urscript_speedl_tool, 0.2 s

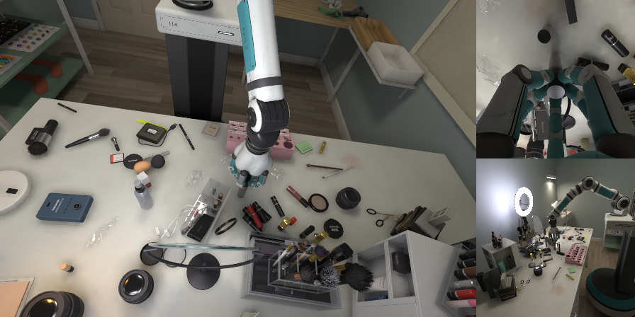R 104 546 336, 0 100 0, 10 0 -99, 19, tips 0 -18 147, 18 -6 146, 11 14 147, -10 14 146, -17 -5 146. Base. Camera 661, 12 80 59, 99 -14 0

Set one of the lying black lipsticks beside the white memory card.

speedl(in_tool([-0.001, -0.003, -0.012, 0.00, 0.00, 0.00]), a=5)
rq_move(247)
set_thumb([0.000, 0.000, 0.000])
set_index([0.000, 0.000, 0.000])
set_middle([0.000, 0.000, 0.000])
set_ring([0.000, 0.000, 0.000])
set_little([0.000, 0.000, 0.000])
set_base([0.000, 0.000, 0.00])
